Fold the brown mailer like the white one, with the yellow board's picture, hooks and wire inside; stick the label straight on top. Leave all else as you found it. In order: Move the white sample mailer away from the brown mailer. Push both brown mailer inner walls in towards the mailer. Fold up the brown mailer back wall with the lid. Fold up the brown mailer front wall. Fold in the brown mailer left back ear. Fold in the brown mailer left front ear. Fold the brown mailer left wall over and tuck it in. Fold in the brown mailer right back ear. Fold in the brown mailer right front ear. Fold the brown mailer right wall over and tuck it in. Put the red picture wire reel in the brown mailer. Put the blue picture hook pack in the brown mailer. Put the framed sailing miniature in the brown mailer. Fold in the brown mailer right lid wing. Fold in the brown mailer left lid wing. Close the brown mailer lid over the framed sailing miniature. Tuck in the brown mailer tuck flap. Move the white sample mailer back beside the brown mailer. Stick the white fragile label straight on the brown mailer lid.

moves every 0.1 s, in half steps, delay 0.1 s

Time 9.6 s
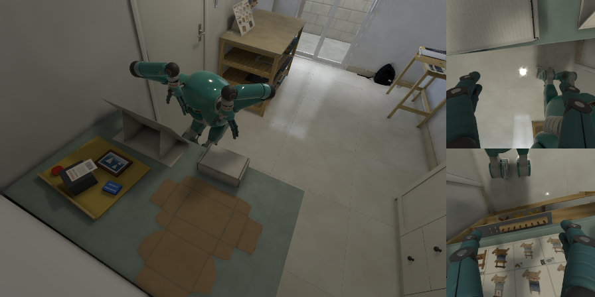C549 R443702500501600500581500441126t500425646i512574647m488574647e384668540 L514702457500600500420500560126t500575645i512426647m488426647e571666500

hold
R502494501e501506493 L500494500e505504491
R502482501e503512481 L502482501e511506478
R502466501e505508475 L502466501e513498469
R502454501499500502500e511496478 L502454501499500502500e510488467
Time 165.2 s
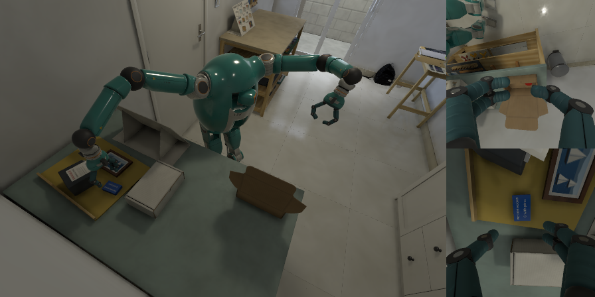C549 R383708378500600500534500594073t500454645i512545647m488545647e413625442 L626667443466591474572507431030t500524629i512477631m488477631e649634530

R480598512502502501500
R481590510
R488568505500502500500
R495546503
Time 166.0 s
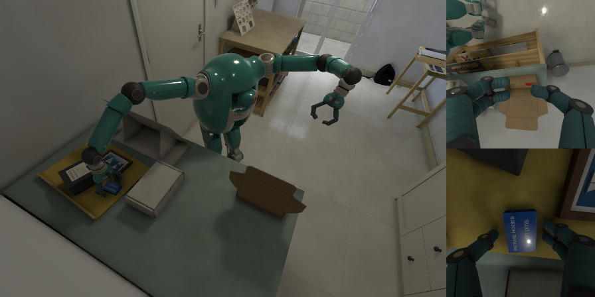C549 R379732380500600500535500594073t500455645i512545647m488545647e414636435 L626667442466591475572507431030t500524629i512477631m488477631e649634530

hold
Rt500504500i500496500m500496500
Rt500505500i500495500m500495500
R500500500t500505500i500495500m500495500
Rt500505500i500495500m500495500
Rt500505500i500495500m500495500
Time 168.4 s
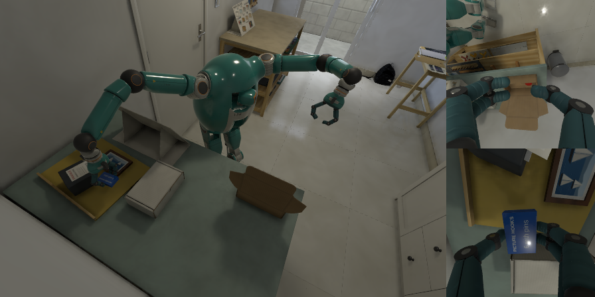C549 R383707377500600500535500594045t500469645i512531646m488531646e414625441 L626667442466591475572507431030t500524629i512477631m488477631e649634530

hold
R500502500
R508500497
R548492478500502500500
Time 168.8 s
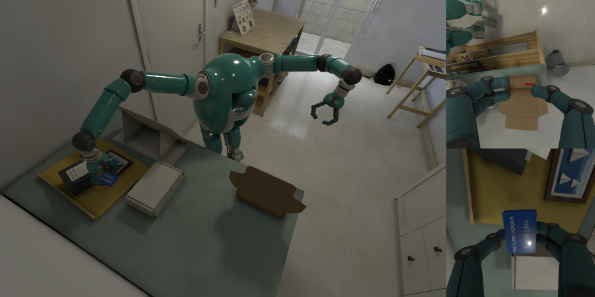C549 R383707377500600500535500594045t500469645i512531646m488531646e414625441 L626667442466591475572507431030t500524629i512477631m488477631e649634530

R592484457
R612480449
R615478446500502500500
R615478446
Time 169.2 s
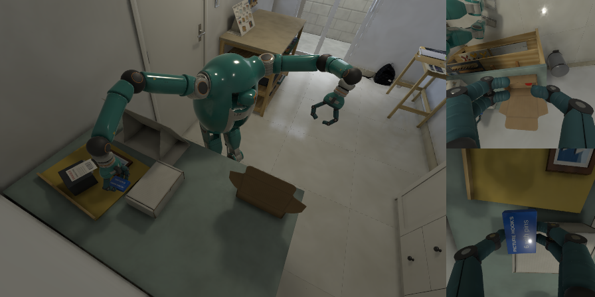C549 R402704368500600500536500593045t500469645i512531646m488531646e415625440 L626667442466591475572507431030t500524629i512477631m488477631e649634530

R614480447498502499500
R614480447
R614480447501502498500
R617480450e541544443
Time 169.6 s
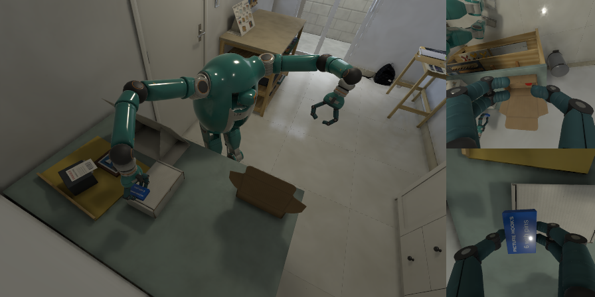C549 R427699356500600500537500593045t500469645i512531646m488531646e417632432 L626667442466591475572507431030t500524629i512477631m488477631e649634530

R616478462500502500500e544528448
R615468498497502500500
R608470540500504500500
R598462567
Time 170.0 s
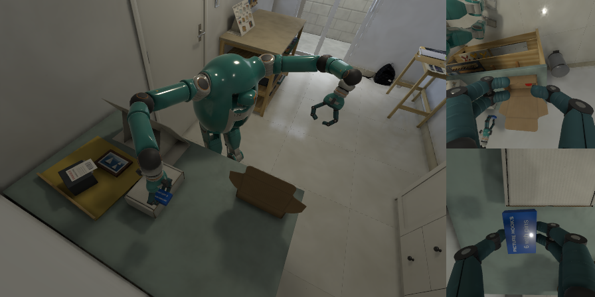C549 R451694352499600500539500592045t500469645i512531646m488531646e425639422 L626667442466591475572508431030t500524629i512477631m488477631e650635529

R593466579501504498500
R592468581501504498500
R594468580
R594466580501502498500
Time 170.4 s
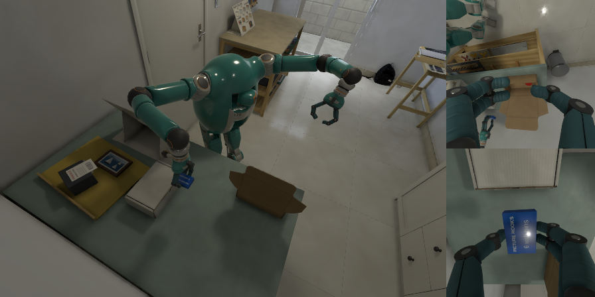C549 R472687369499600499541501591045t500469645i512531646m488531646e423635425 L626667442466591475572507431030t500524629i512477631m488477631e649635530

R594468580501504498500
R597472577501504498500
R604478573
R610484565501504498500e563514451
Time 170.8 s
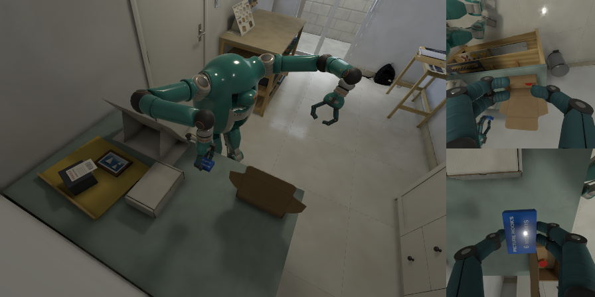C549 R492680385500600499543501590045t500469645i512531646m488531646e427635422 L626667442466591475572507431030t500524629i512477631m488477631e649635530

R613490559e577516447
R613492559
R612500556503502500500
R612510538501504498500e601506462
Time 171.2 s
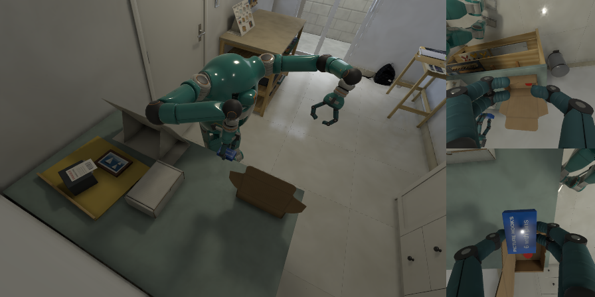C549 R516678398500600499545501590045t500469645i512531646m488531646e443639410 L626667442466591475572508431030t500524629i512477631m488477631e649635530

R609532514e597504472
R595558484500502500500e586522479
R582580459500502500500e575540483
R574592447501502498500
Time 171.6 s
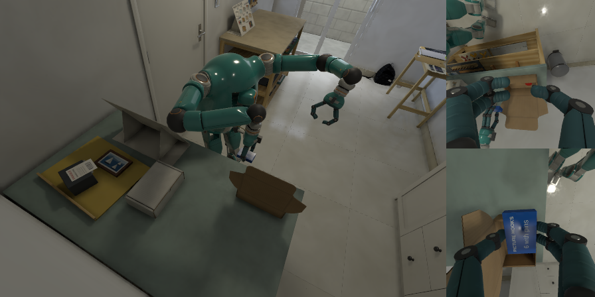C549 R538687399499600500547500588045t500469645i512531646m488531646e464642403 L626667443466591475572507431030t500524629i512477631m488477631e649634530

R569594443
R562594443498502499500
R551598446
R530594465
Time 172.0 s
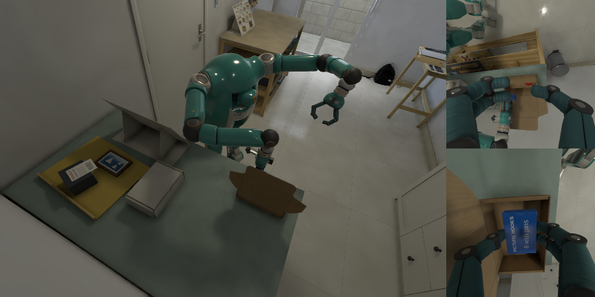C549 R553707388499600501548500588045t500469645i512531646m488531646e479652401 L626667442466591475572507431030t500524629i512477631m488477631e649634530

R507586485
R498580496
R497576497
R498556499
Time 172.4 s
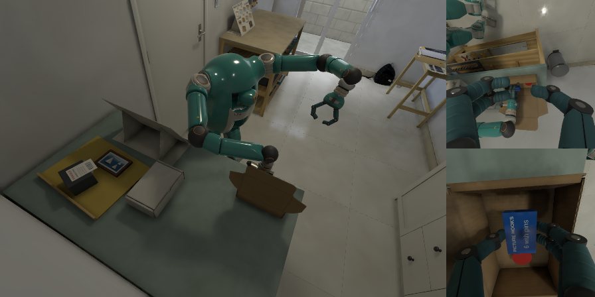C549 R555725385500600500548500588045t500469645i512531646m488531646e483662402 L626667442466591475572507431030t500524629i512477631m488477631e649634530

R498532499
R500520500
R500518500
R500512500
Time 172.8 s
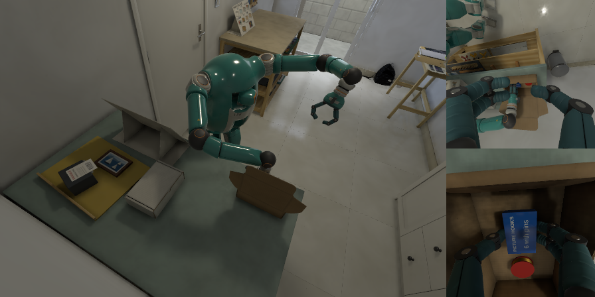C549 R555733385500600500548500588045t500469645i512531646m488531646e483666402 L626667442466591475572507431030t500524629i512477631m488477631e649634530

Rt500509498i500494499m500493499
R500500500t500503500i500498500m500498500
Rt500499500i500501500m500501500
Rt500498500i500502500m500502500
Rt500497500i500503500m500503500
Rt500496500i500504500m500504500
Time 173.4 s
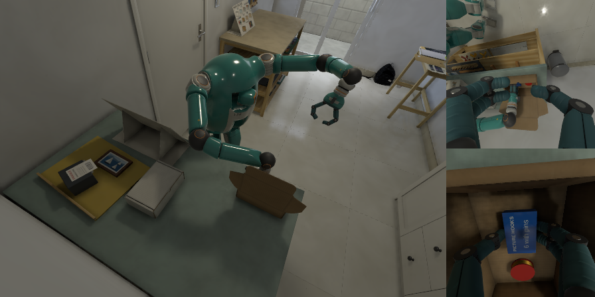C549 R555734385500600500548500588048t500467645i512533646m488533647e483667403 L626667442466591475572507431030t500524629i512477631m488477631e649634530

Rt500490500i500508500m500508500
Rt500492500
Ri500506500m500506500
Ri500503500m500503500
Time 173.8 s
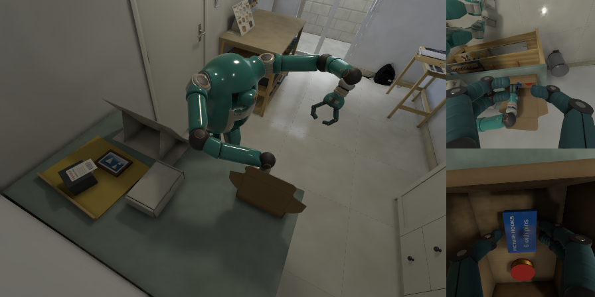C549 R555734385500600500548500588063t500459646i512539647m488539647e483667403 L626667442466591475572507431030t500524629i512477631m488477631e649634530

R500496500
R500472500
R500448500
R500460500
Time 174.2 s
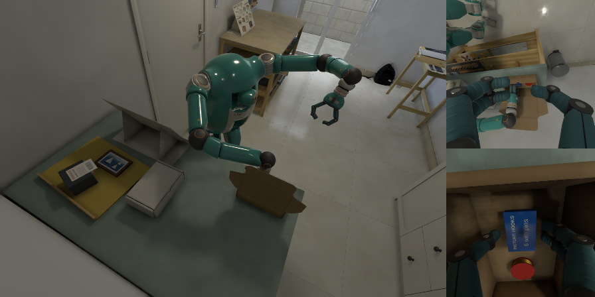C549 R555730385500600500548500588067t500457645i512542646m488542647e483664402 L626667442466591475572507431030t500524629i512477631m488477631e649634530

R500486500
R500500500
hold
R500490500
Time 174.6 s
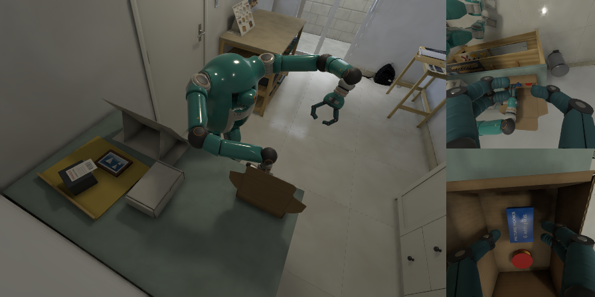C549 R555726385500600500548500588067t500457645i512542646m488542647e483663402 L626667442466591475572507431030t500524629i512477631m488477631e649634530

R498446506
R494396513
R482376530500498500500
R464386545500496500500
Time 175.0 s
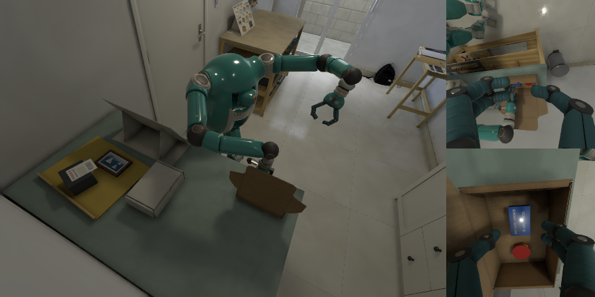C549 R555715386500600500548500588067t500457645i512542646m488542647e482658401 L626667442466591475572507431030t500524629i512477631m488477631e649634530

R442398553
R428406554502498501500
R416412555
R407422547
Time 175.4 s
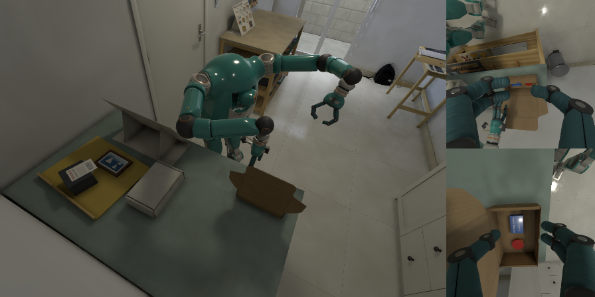C549 R544692396500600499546501589067t500457645i512542646m488542647e470647402 L626667442466591475572507431030t500524629i512477631m488477631e649634530

R395442518
R383466487
R378486461
R378496449t500496500i500504500m500504500
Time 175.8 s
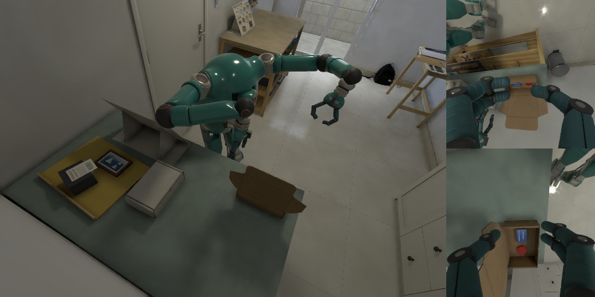C549 R522679401500600499546501589067t500457645i512542646m488542647e450639407 L626667443466591475572507431030t500524629i512477631m488477631e649634530

R381500443t500487500i500512500m500512500
R382504441t500480500i500520500m500520500
R382512438t500474500i500525500m500520500
R383518437t500481500i500516500m500517500
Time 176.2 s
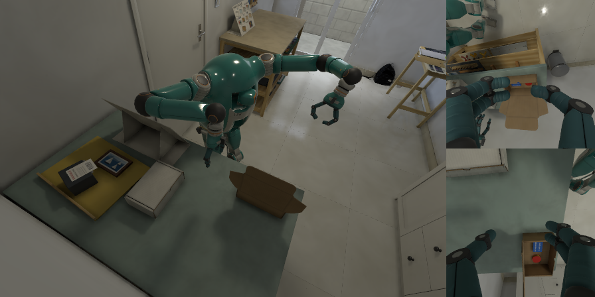C549 R496679389500600500546500589090t500446646i512553647m488553647e429635420 L626667442466591474572507431030t500524629i512477631m488477631e649634530

R386524437500502503500t500491500i500512499m500513499
R389526436t500494499
R389526436500500503500t500497500m500504500
R386526437500500503500
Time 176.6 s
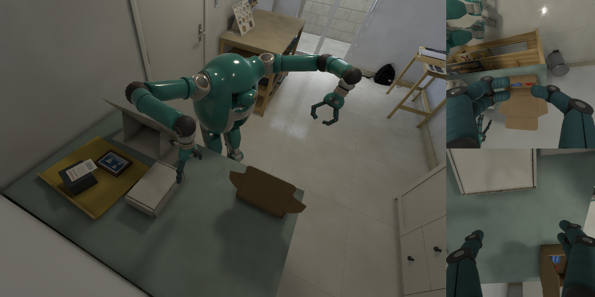C549 R471684376500600501547499588126t500427646i512572646m488572646e420631429 L626667442466591475572507431030t500524629i512477631m488477631e649634530

R386526437500502503500
R386526442499502504500t500501500
R384526467499500504500
R384526498500500503500
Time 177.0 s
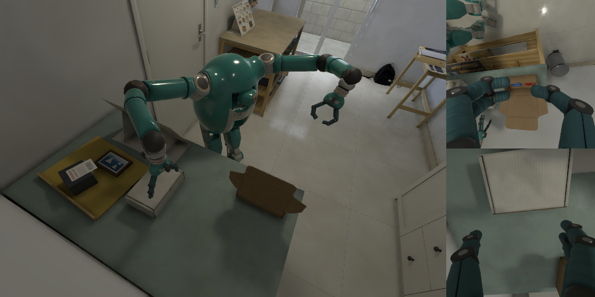C549 R446689363498600502548499588126t500425646i512573646m488574647e419631431 L626667442466591475572507431030t500524629i512477631m488477631e649634530

R385524536502500504500
R392524565e470456569
R397522578499500504500e470456575
R398522579500500503500
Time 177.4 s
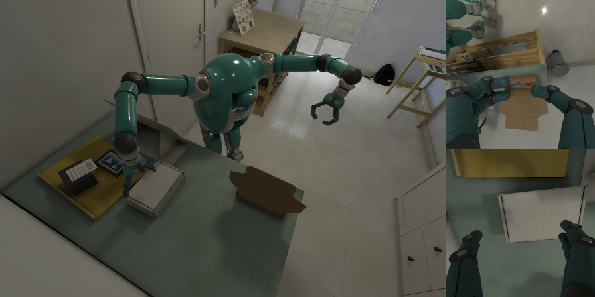C549 R422694369496600503547500588126t500426646i512573646m488573647e414625440 L626667442466591475572507431030t500524629i512477631m488477631e649634530

R396522579502500504500
R396524579502500504500
R400522583503500503500
R406520588e490482555
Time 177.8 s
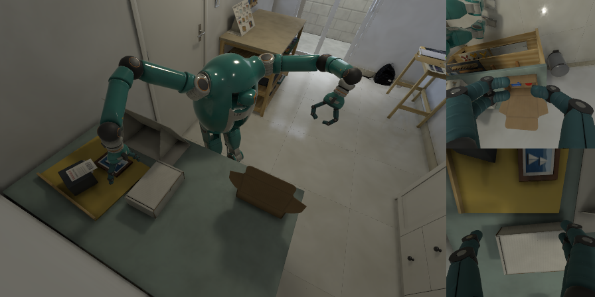C549 R400699386493600503547501588126t500426646i512573646m488573647e411617455 L626667442466591475572507431030t500524629i512477631m488477631e649634530

R414520595502500501500e489486562
R419518601e491488563
R420518606e492490562
R427516598e492496556
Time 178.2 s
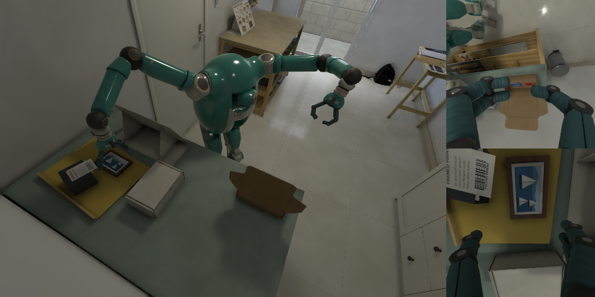C549 R381703406493600504548500588126t500426646i512573646m488573647e409613467 L626667442466591475572507431030t500524629i512477631m488477631e649635530

R454510560
R485504521
hold
hold
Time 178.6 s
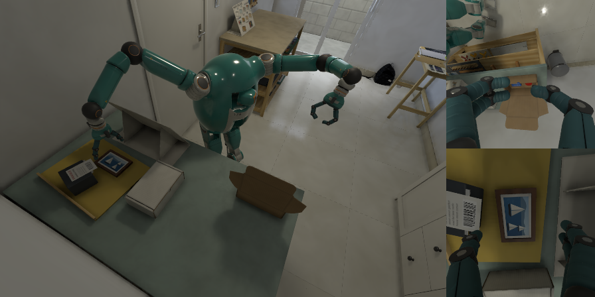C549 R370706420493600504548500588126t500426646i512573646m488573647e408613475 L626667443466591475572507431030t500524629i512477631m488477631e649634530

R504538498
R506578500500502500500
R502594494
R495588490
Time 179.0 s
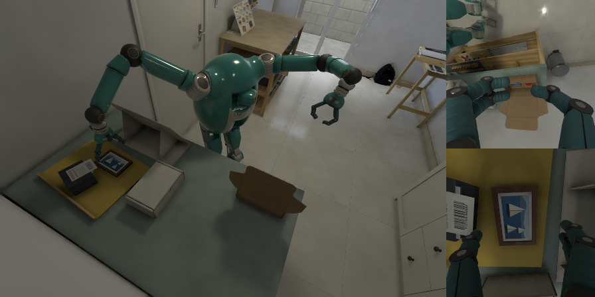C549 R371714420493600504548500588126t500426646i512573646m488573647e407615472 L626667443466591475572507431030t500524629i512477631m488477631e649634530

R492566491
R492544494e494526476
R495532496e495520485
R498530496
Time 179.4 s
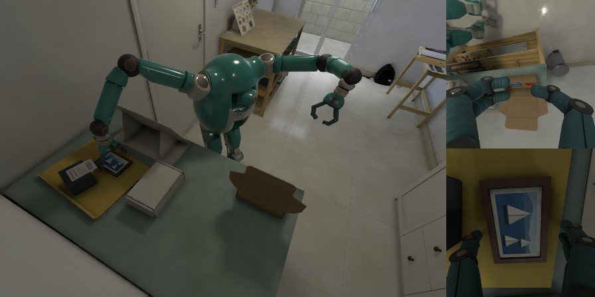C549 R370729419493600504549500587126t500426646i512573646m488573647e405622464 L626667442466591475572507431030t500524629i512477631m488477631e649634530

R498518499
hold
R500500500
hold
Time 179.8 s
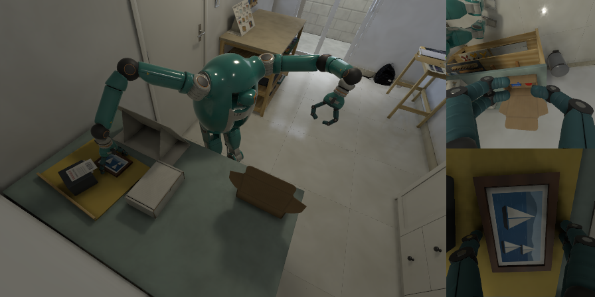C549 R370733418493600504548500588126t500426646i512573646m488574647e405624461 L626667442466591475572507431030t500524629i512477631m488477631e649634530

Rt500505500i500494501m500495500
hold
Ri500494500m500495500
Rt500503500i500496500m500495500
Rt500503500i500496500m500494501
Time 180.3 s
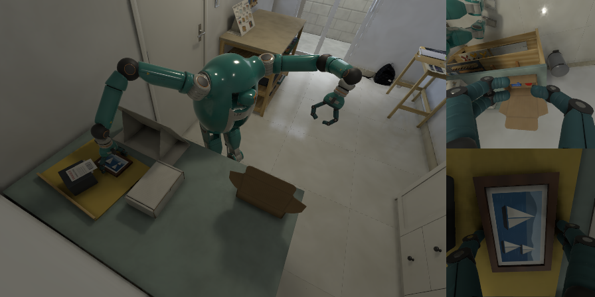C549 R370733418493600504548500588118t500432646i512565647m488569646e405624461 L626667442466591475572507431030t500524629i512477631m488477631e649634530

Ri500496500m500494501
Rt500503500i500496500m500494501
Rt500503500i500496500
Rt500503500i500496500m500494501
Rt500498500i500501500m500494500
R500502500499500502500
Rm500494500
Rm500493501
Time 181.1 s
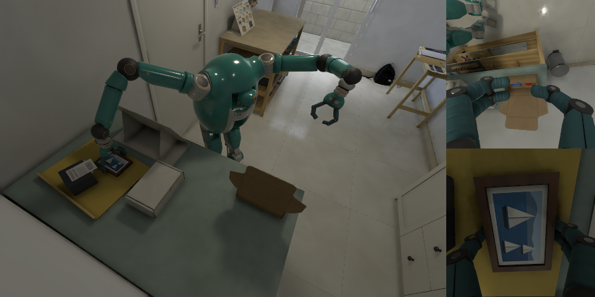C549 R370732418493600505548499588113t500433646i512562647m488564646e405624461 L626667442466591475572507431030t500524629i512477631m488477631e649634530

R498502499m500492501
hold
Rm500493501
Rm500492501
hold
Rt500503500m500497501
Rt500510502i500494501m500492502
Rt500517502i500489502m500487502
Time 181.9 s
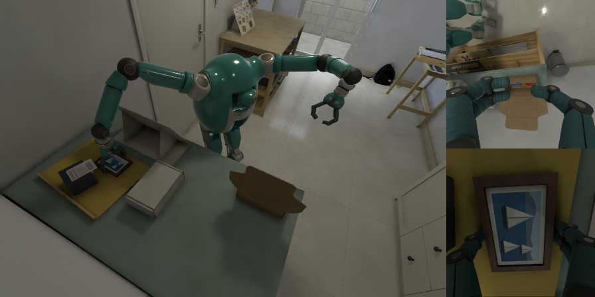C549 R370732418493600505548500588112t500432646i512563647m488560646e405624461 L626667442466591475572507431030t500524629i512477631m488477631e649634530

Rt500519502i500486502m500482502
R500494500m500481502
R502480504t500517502i500486502m500480502
R505460510t500518502i500487501
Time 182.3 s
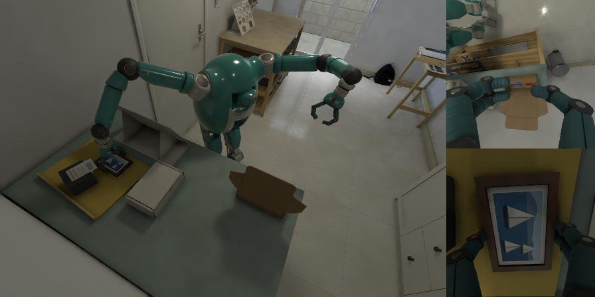C549 R370732418493600504548500588107t500436646i512560647m488560646e405624462 L626667442466591475572507431030t500524629i512477631m488477631e649634530

R512442513
R517430511
R517426504e510468540
R518426497e510474535
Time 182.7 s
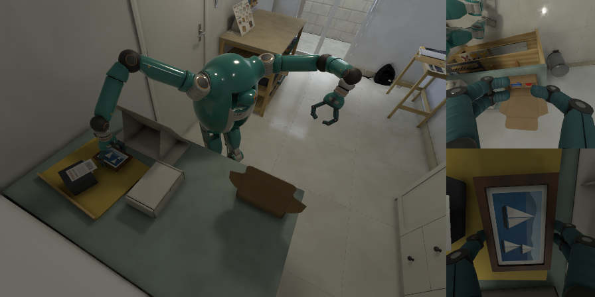C549 R372719420492600504548500588106t500435646i512559647m488559646e407615471 L626667442466591475572507431030t500524629i512477631m488477631e649634530

R519428493e511476528
R514444493
R505472497
hold
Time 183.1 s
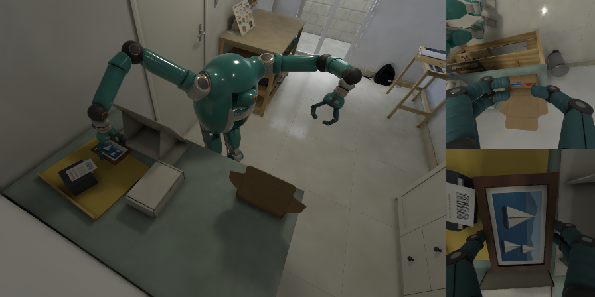C549 R376706419492600504548500588106t500435646i512559647m488559646e409612475 L626667442466591475572507431030t500524629i512477631m488477631e649634530

hold
hold
hold
R525496453
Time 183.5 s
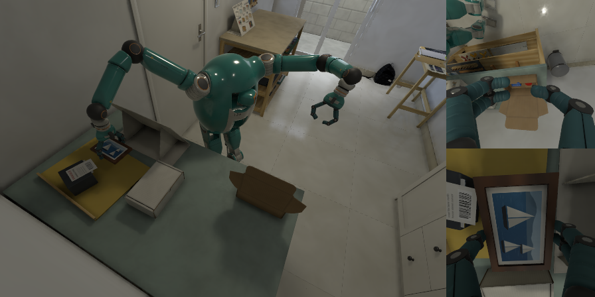C549 R375706419492600504548500588106t500435646i512559647m488559646e409611475 L626667442466591475572507431030t500524629i512477631m488477631e649634530

R548494404
R557494381
R556492385500498500500e502532423
R564490391e503534429
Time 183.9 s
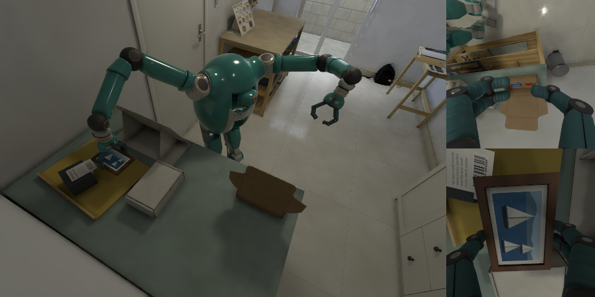C549 R385705400492600505548500588106t500435646i512559647m488559646e409614464 L626667442466591475572507431030t500524629i512477631m488477631e649634530

R573486399e509532431
R585486410e512530437
R594486417
R599484421500498500500
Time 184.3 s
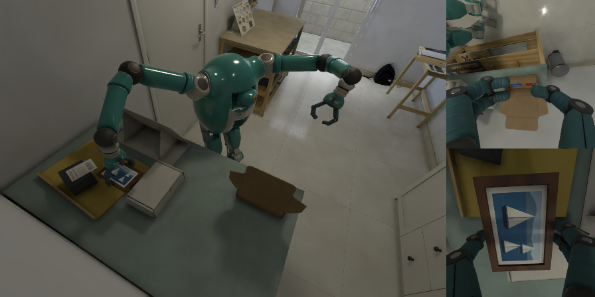C549 R404702376492600504547500588106t500435646i512559647m488559646e412623446 L626667442466591475572507431030t500524629i512477631m488477631e649634530

R599484424
R600484423
R600484423
R602484424
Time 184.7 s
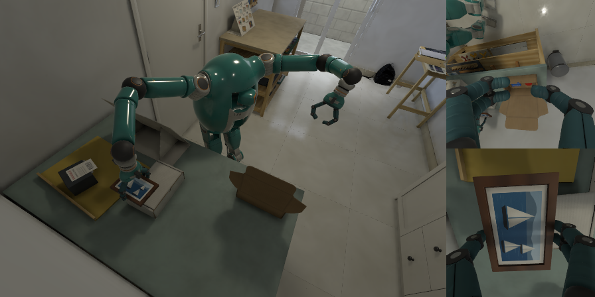C549 R425698360492600505547499588106t500435646i512559647m488559646e418633431 L626667442466591475572507431030t500524629i512477631m488477631e649634530

R601482434
R602476479
R600470530
R593464566498498499500
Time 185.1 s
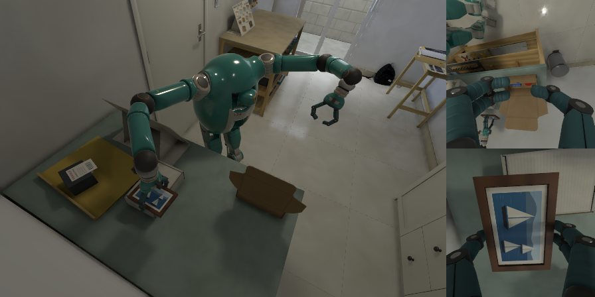C549 R444695353492600505547500588106t500435646i512559647m488559646e426639421 L626667442466591475572507431030t500524629i512477631m488477631e649634530

R586466584
R584468590
R587468590
R587466590
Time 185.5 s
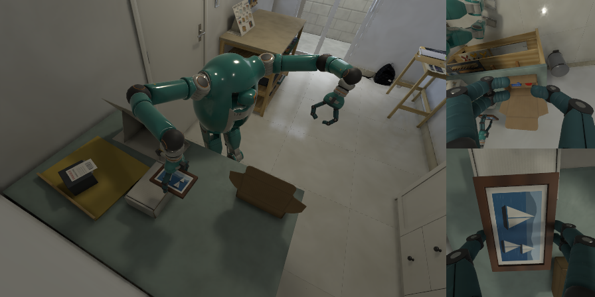C549 R463687370492600503546501589106t500435646i512559647m488559646e422633426 L626667442466591475572507431030t500524629i512477631m488477631e649634530

R587466590
R588470588e515494489
R592476586t500520502m500483501e525500477
R599484582e541508461
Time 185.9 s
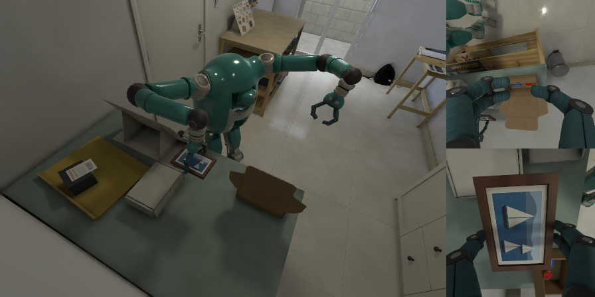C549 R482681389492600503546501589106t500435646i512559647m488559646e423631426 L626667442466591475572507431030t500524629i512477631m488477631e649634530

R604490575e554510452
R606490572
R606494570
R609496554
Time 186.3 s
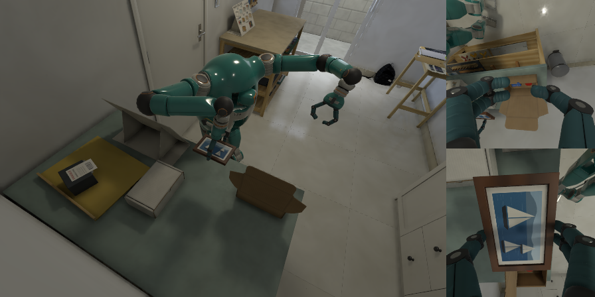C549 R504678405492600503546501589106t500436646i512560647m488559646e434633417 L626667442466591475572507431030t500524629i512477631m488477631e649634530

R613502531
R614512492e613512460
R612522459e607502473
R607530442e601506481
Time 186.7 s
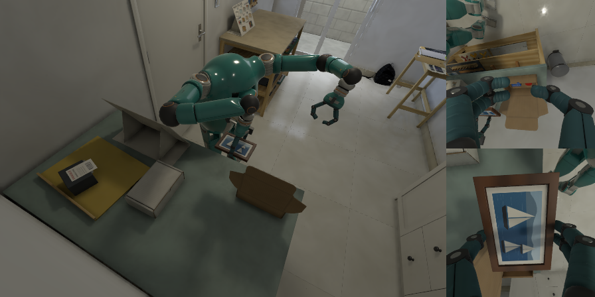C549 R528680408492600504546500589106t500436646i512560647m488559646e457636406 L626667442466591475572507431030t500524629i512477631m488477631e649634530

R603538438
R597552438
R590564440498502499500
R585574441
